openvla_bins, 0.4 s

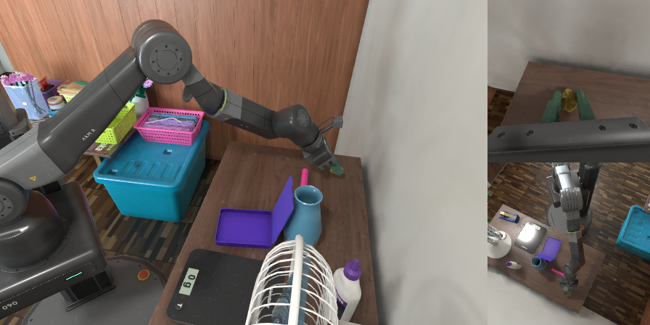R 277 14 906, 67 54 50, 6 64 -76, 25. Camera 639, -1 -77 -64

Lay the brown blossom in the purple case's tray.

59 130 100 126 142 157 55
